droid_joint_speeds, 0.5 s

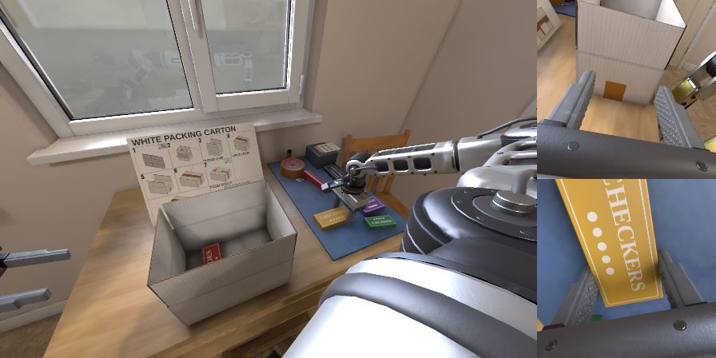R joints 78 103 -110 103 -95 58 -68, 247 -532 24, 0 0 -100, 93 -36 0, 57. L joints 47 33 -34 70 123 -98 -82, 456 126 199, -34 -90 -26, -93 36 0, 60. Torso joints 388. Base. Head -42 38. Camera 104 -58 514, 59 -53 -62, -67 -74 0

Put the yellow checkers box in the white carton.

[0.05, 0.17, 0.30, 0.15, 0.06, 0.35, -0.04, 0.57, 0.00, 0.00, 0.00, 0.00, 0.00, 0.00, 0.00, 0.45, 0.000, 0.000, 0.000, 0.000, 0.00, 0.00]
